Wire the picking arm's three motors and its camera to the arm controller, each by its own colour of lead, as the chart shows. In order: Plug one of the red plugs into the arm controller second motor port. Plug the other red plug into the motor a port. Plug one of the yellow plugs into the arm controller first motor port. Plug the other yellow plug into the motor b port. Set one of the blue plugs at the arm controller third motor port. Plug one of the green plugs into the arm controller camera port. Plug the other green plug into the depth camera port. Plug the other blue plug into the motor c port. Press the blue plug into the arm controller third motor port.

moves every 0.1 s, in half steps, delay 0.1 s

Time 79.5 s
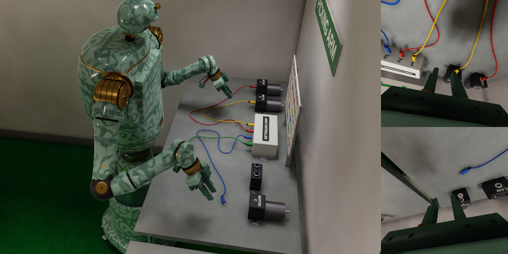C538 R519750470553583482532500595029e424724460 L550750634556583497505500600030e459738660

B500476500
B500488500
hold
hold
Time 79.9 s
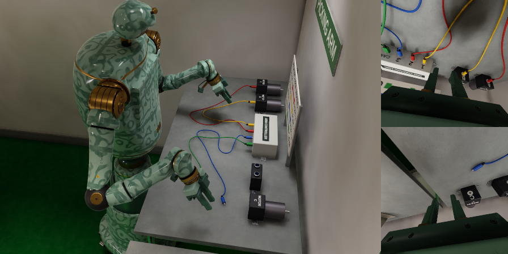C538 R517750462553583482532500595029e422724450 L548750625556583498505500600030e457738649

hold
hold
hold
hold
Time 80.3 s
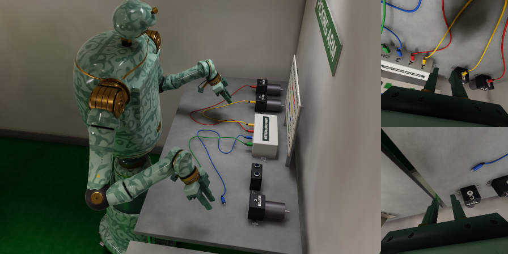C538 R518750462553583482532500595029e422724450 L548750625556583497505500600030e458738649

L495502485502502502500
L487504464505506503500
L477506435508514509500
L468510410512522512500
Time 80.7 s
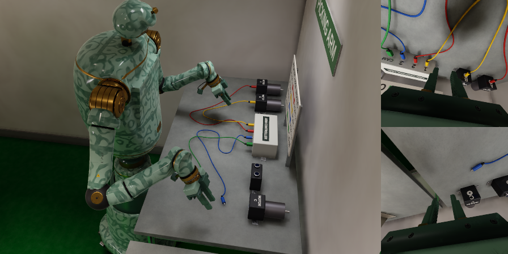C538 R518750462553583482532500595029e422724450 L546751621555584498508498600030e458739648

L463512393512528512500
L461514385511532512500
L461514383506538511500
L463512383502542508500
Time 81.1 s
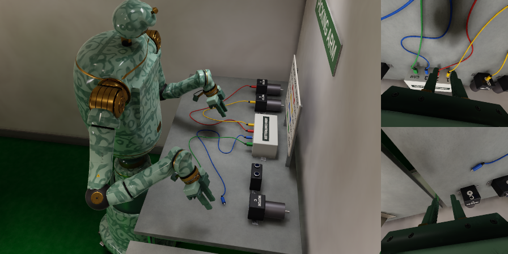C538 R518750462553583482532500595029e422724450 L539753598546588494529491595030e461742637

L463512383499544504500
L461512383498546502500
L461512383500546500500
L461512383502546502500
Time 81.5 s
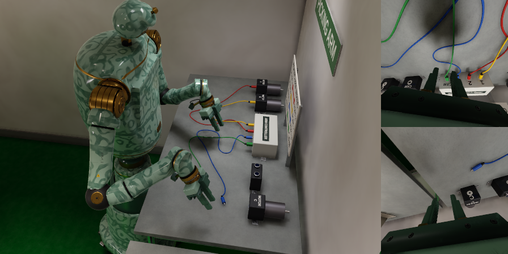C538 R518750462553583482532500595029e422724450 L530756570539590479561491579030e465743627

L461512385507546505500e531496447
L460514388514544508500e533494428
L458514390521542512500e528488405
L462512397525538513500e527482397
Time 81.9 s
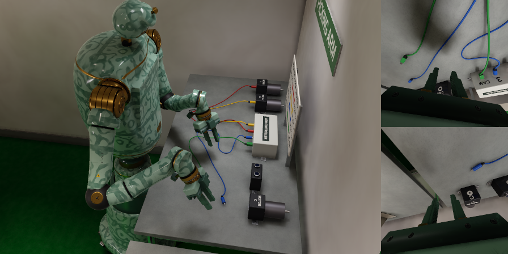C538 R518750462553583482532500595029e422724450 L523759550529593477581489558030e469742617

L475506434516524511500e543480449
L489502476507510505500e563480512
Le579478548
Le583470551
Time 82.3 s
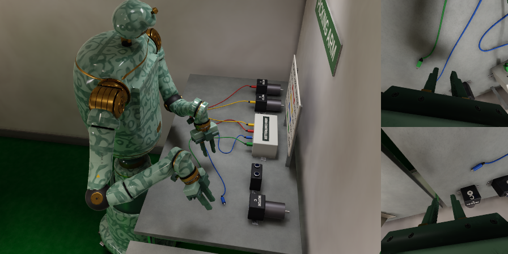C538 R518750462553583482532500595029e422724450 L518760538521596483589488544030e478738606

L500500502e585462549
Le584454543
L498500502e583446537
L499500504e577440532
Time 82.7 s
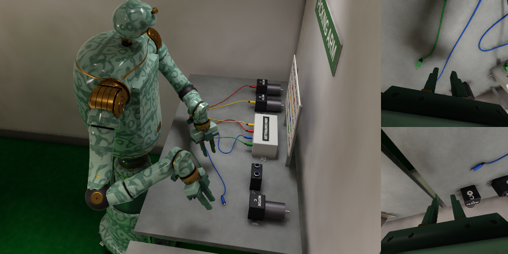C538 R518750462553583482532500595029e422724450 L519760538522596483589487544030e495731615

L491504485503506507500e564442496
L477512443516520517500e539456429
L464520409525530524500e509468380
L461530402525530524500e491470369
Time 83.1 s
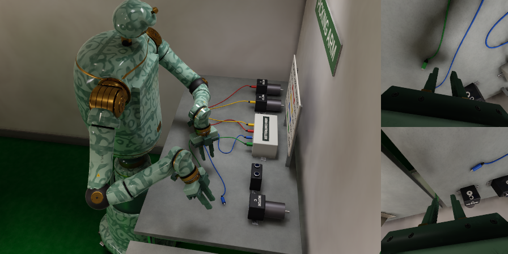C538 R518750462553583482532501595029e422724450 L515762530513598489594491534030e508720612

L466534419518524519500e481474392
L478532447509516513500
L488522472503510506500
L496512491500504502500
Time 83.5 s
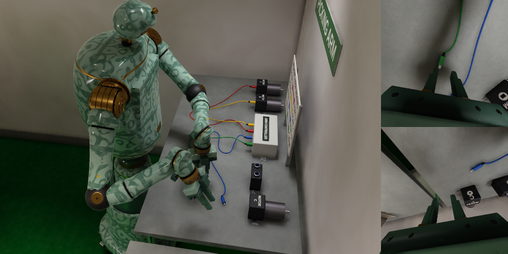C538 R518750462553583482532500595029e422725450 L509769516500600500598500519030e505715589

L500502498
hold
hold
hold
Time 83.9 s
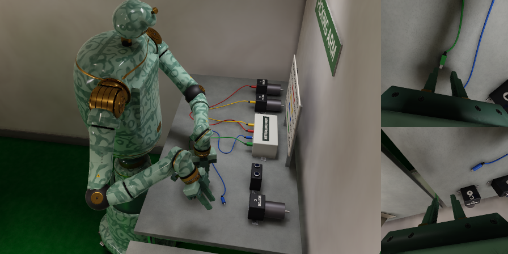C538 R518750462553583482532500595029e422724450 L509770515500600500598500518030e504715587

hold
L500500498
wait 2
L498498500
hold
L500500500
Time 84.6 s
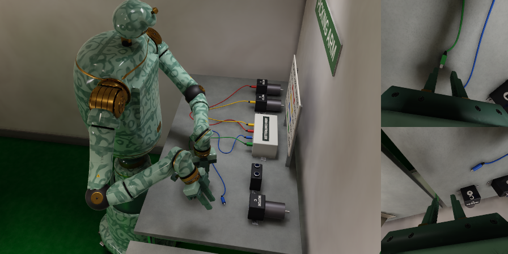C538 R518750462553583482532500595029e422724450 L509769515500600500598500518030e504715587

L498508498500502500500
L495516495500504500500
L493530493500506500500
L490540492500508500500
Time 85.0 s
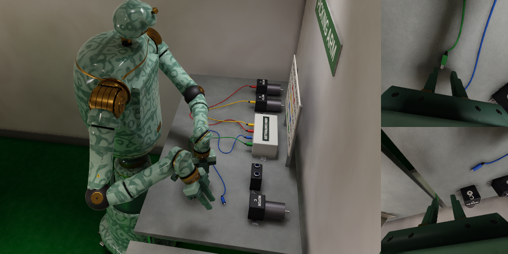C538 R518750462553583482532500595029e422724450 L509772514500600500599500516030e503715586

L490542492498508500500
L495536495
L498528498
L500520500
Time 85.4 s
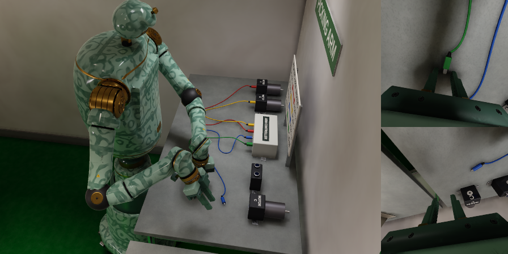C538 R518750462553583482532500595029e422724450 L507780513500600500599500512030e500717585

L500510500
L500510500
hold
hold
L500504500
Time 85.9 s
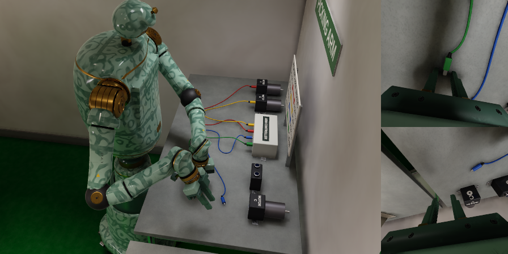C538 R518750462553583482532500595029e422724450 L507781513500600500599500512030e499717584

L498500500500502500500
L498498500
L498498500500500500470
hold
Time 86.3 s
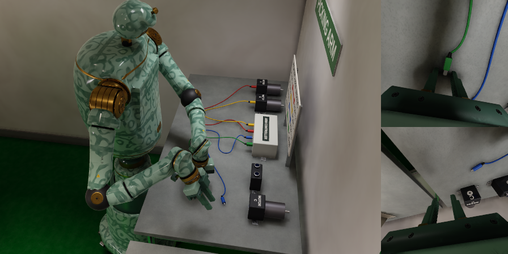C538 R518750462553583482532500595029e422725450 L507781513500600500599500511030e499717584

L500498500
hold
L500496500
L500486500
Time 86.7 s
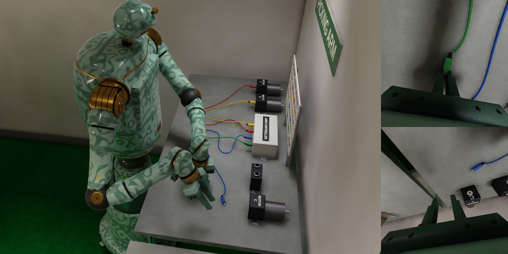C538 R518750462553583482532500595029e422724450 L507781513500600500599500511007e499717584

L500470502498498500500
L505450503490488500500
L509438504480474502500
L516440507472462503500
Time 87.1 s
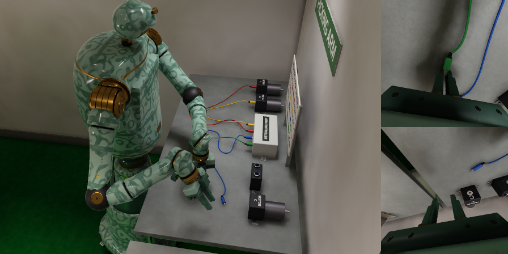C538 R518750462553583482532500595029e422724450 L508773513500600495599501517007e501717587

R499498504 L523448512466454505500
R501500518504500499500 L530462517465450509500
R503500538510498498500 L533470522468448512500
R504500573522496498500 L538478525470448516500
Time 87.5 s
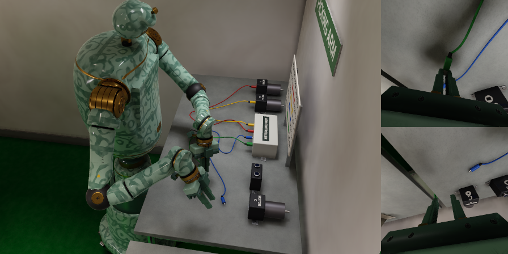C538 R518750465553583484532498595029e422725450 L513764515501596472587513547007e505720600

R506498605534494495500 L538484525471450520500
R508498623542492494500 L538488527473452528500
R509496631548492493500 L536490528474454532500
R509496633553490492500 L536490528474458536500
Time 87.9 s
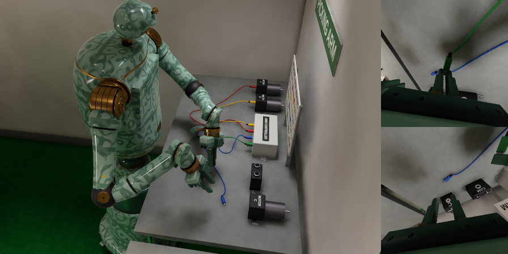C538 R519750486556582507526474593029e425730457 L521760521499589454561537570007e503725614

R507494633555490489500e491532557 L536490528475460539500
R506494627553490490500e486530562 L536488528473466542500
R506494617549490489500e485526560 L536488526475470538500
R505494591535492491500 L529490521481478528500
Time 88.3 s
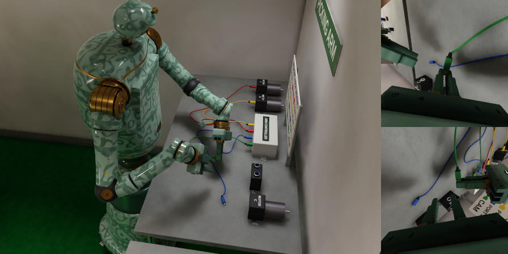C538 R521748513559569540517440578029e424737468 L528758526490577437527563573007e500727623

R501498557522496496500 L520494517487488519500
R501498526 L512496508494494509500
hold
R500498502
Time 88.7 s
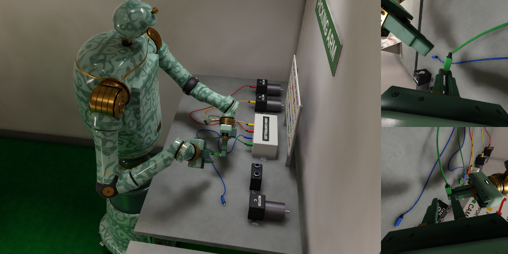C538 R522748524560562551513429570029e423739475 L532757529487570430512571569007e499728627

hold
L498498500
R503502506
R511504514500502502500
R519508525500504502500
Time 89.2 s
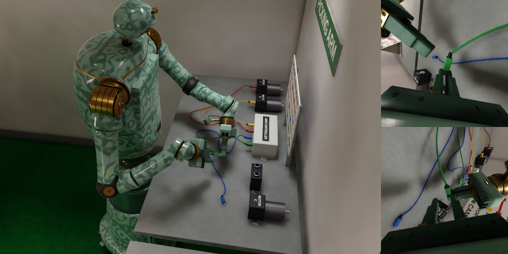C538 R522748525560562551513429570029e423740476 L532757529487571430513571569007e499728627

R522512530501506504500
R518516529
R513520524
R508518521
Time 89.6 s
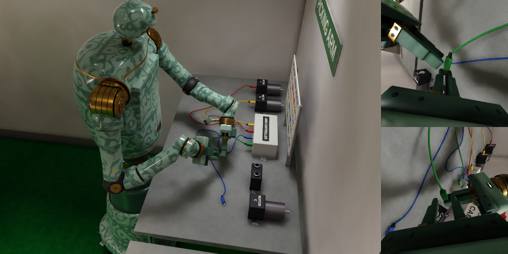C538 R527751530560563550517429569029e428742482 L532757529487571430513571569007e499728627

R505514515
R502508508498500500500
hold
hold
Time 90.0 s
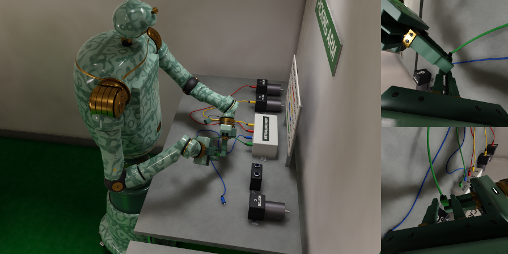C538 R528754533560563549517430569029e428742485 L532757529487571430513571569007e499728627

hold
R500500500500500500470
hold
hold
hold
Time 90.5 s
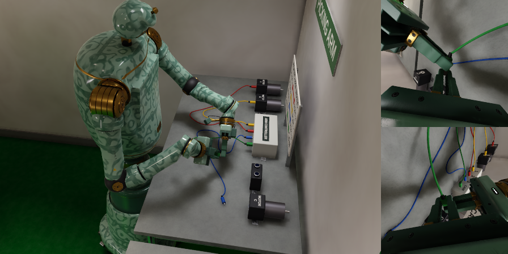C538 R528754533560563549517430569014e429742485 L532757529487570430513571569007e499728627

hold
hold
L500498500500500500517
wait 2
R498498500
L501494506
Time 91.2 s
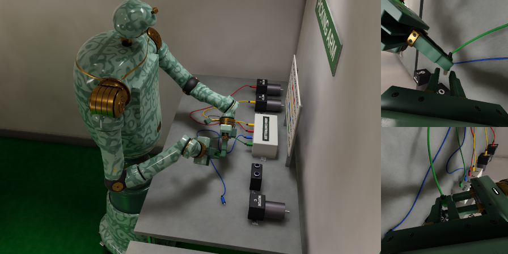C538 R528754533560563549517430569014e428742485 L532757529487570430513571569024e499728627

L503484518
L510470541505498495500
L518458570514494487500
R507500503496500501500 L525460595524490477500
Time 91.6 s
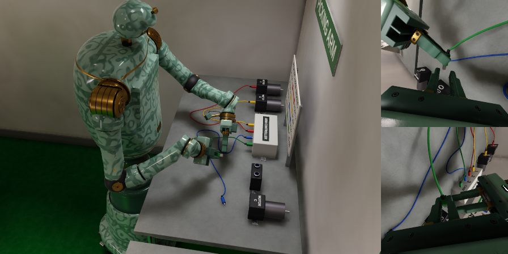C538 R528754533560563549517430569014e428742485 L534753535489572432514569571024e500726631

R519502504488500502500 L524476613536486466500e505470577
R536508507476500503500 L524492622541482459503
R550516507458498504500 L523500628543480459500
R560518507446498506500 L521504630540480464500
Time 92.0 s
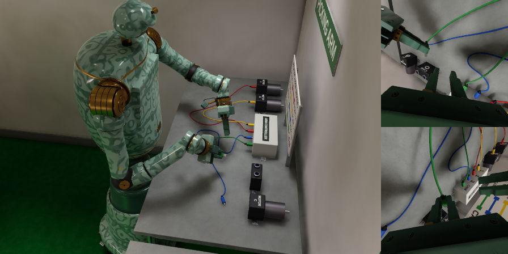C538 R533755534559569541518439577014e434742487 L539748559516586452519545587027e501720646

R564520502441498509500 L517506629533482471500
R561522498439496512500 L515506628526486479500
R558524497441496511500 L515504628524488485500
R552522496451496510500 L514504626520488488503
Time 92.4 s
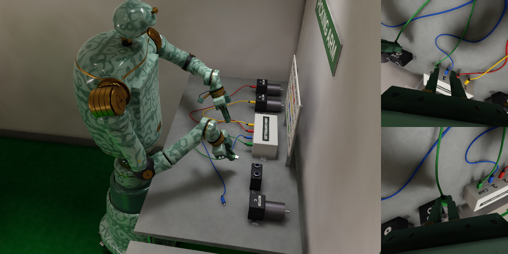C538 R546760534553584509519478596014e454740497 L543749585538589475515521597027e496714663

R540518496467498506500 L512504624518488486500
R524510497482498503500 L511502622519488482500
L513500618519490480500
R500500498 L511498598515492483500
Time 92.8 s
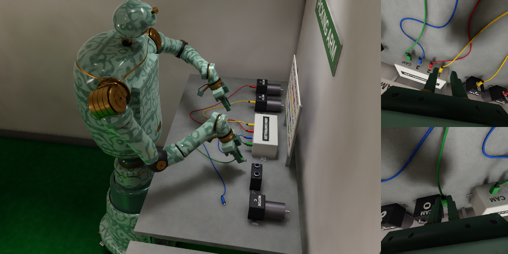C538 R554763534549586491518499598014e465735503 L546750611549587490508507599030e486704679

R498500498500500500500 L507498570510494488500
L504500540505496493500
hold
L501500504502500500500
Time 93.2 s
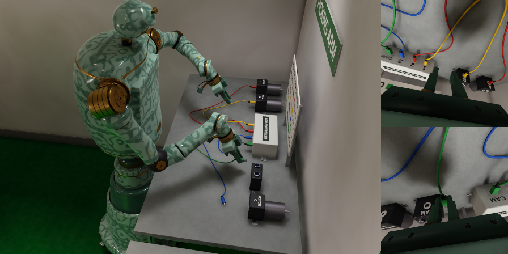C538 R554763533549586491518500598014e465735503 L548750624556583497505500600030e480694687

hold
hold
R500504488
R499510474
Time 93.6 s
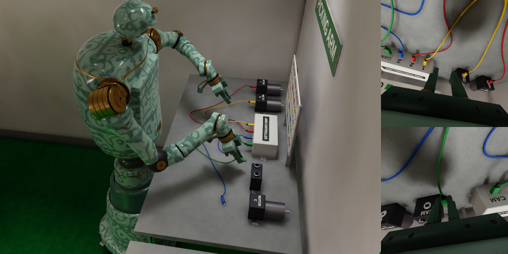C538 R554763533549586491518499598014e465735503 L548750624556583498505500600030e480694687

R497518452
R498524439
R500526435
R503522444498500502500
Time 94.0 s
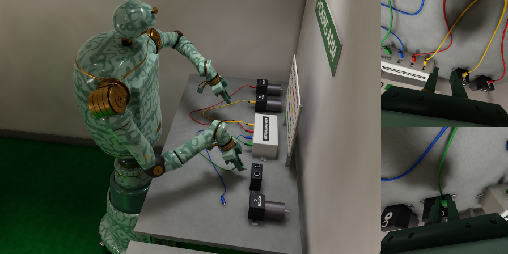C538 R554767523550586491518499598014e463736496 L548750624556583497505500600030e480694687

R511512463
R517504482
R520500496
R520498498
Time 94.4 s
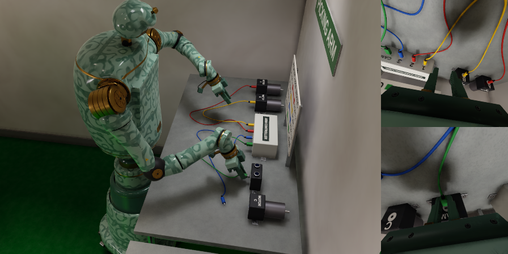C538 R557770516548587491518501598014e465735492 L548750624556583498505500600030e480694687

R520498496
R522500496
R522502496
R524502495
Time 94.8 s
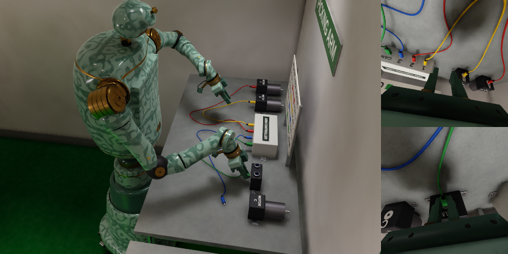C538 R559769516548587491518501598013e466734492 L547750624556583498505500600030e480694687

R518502497
hold
L504502499500500500500
hold
hold
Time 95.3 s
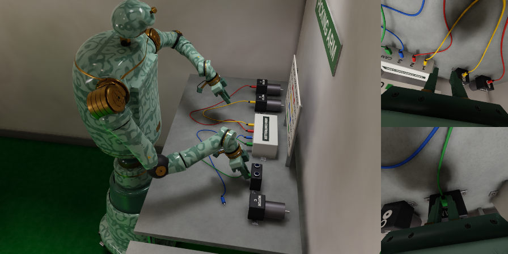C538 R560769516548587491518501598013e468733493 L547749624556583497505500600030e480694687

R512500498
R506500499
R500500500
R496498501
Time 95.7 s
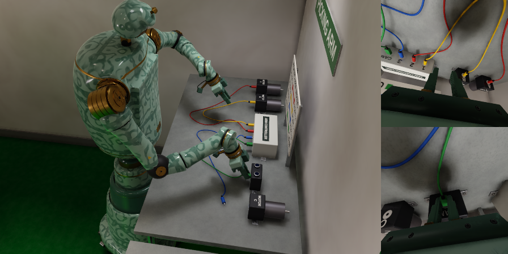C538 R560769516548587491518501598013e467733493 L547750624556583497505500600030e480694687

hold
hold
R496498501
hold
R496498501500500500513
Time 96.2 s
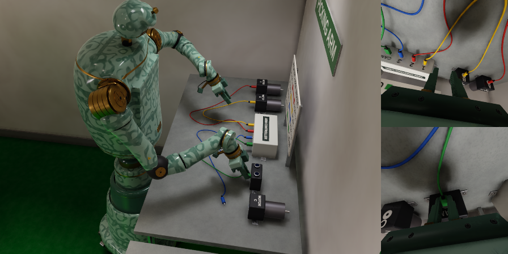C538 R560770516549587491518500598013e467734492 L548750624556583498505500600030e480694687

hold
hold
hold
R498498500
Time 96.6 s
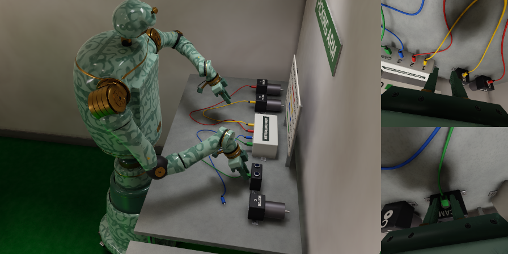C538 R559769516549587491518500598026e466734492 L548750624556583497505500600030e480694687

R494488501e499500494
R486472503502502500500
R473454495502512502500
R459444488505526505500
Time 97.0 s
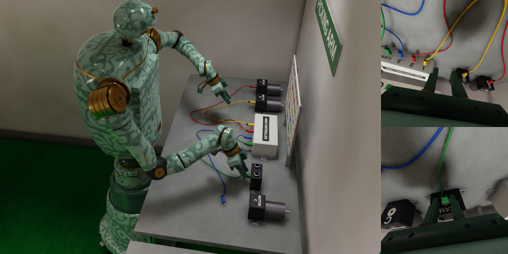C538 R557766516549587491520500598026e466734492 L548750624556583497505500600030e480694687

R452454473508542509500
R450470463510552508500
R453488456511560506500
R456498453509562504500e478508543
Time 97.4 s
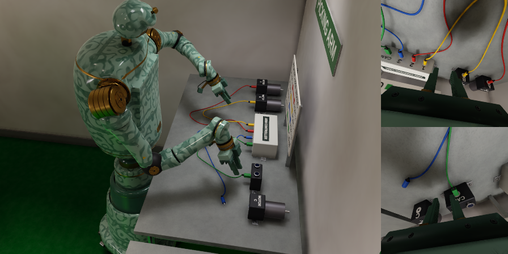C538 R547757510541590484548494588026e461737500 L548750624556583497505500600030e480694687

R458506453503562504500
R458510453499562504500e487504529
R456514453493562505500e491502516
R457518455487560505500e494502509
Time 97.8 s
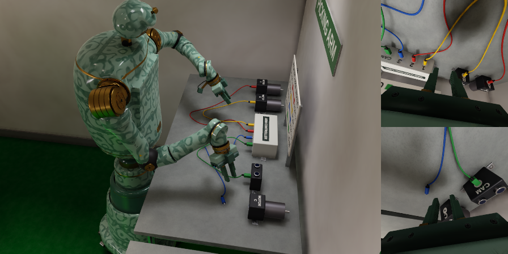C538 R539759501529591471581493558026e457738508 L548750624556583497505500600030e480694687

R457522457482556503500e493502503
R460526461482550503500e493502503
R468522472486536503500e494502499
R478518482490524500500e493502497
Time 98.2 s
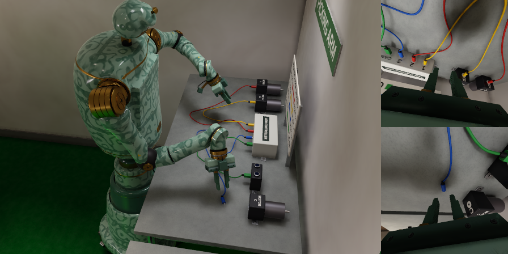C538 R531764492512588454597499524026e455739509 L548750624556583497505500600030e480694687

R488510490494512499500e495502497
hold
hold
hold
R504508499
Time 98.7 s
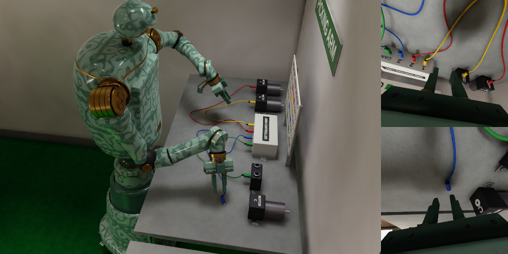C538 R529766490508586450599500516026e454739508 L548750624556583497505500600030e480694687

R507518497500498500500
R515532495500496502500
R517542493
R513542493502498500500
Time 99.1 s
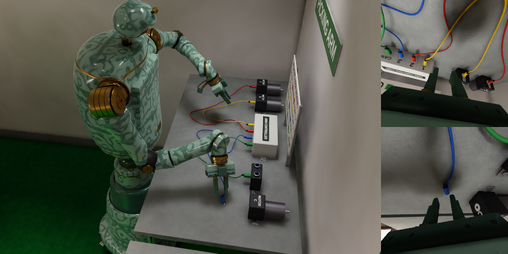C538 R531771490508586450598501518026e455739506 L548750624556583497505500600030e480694687

R507536497
R502528500e500500480
R500520500
R500510500
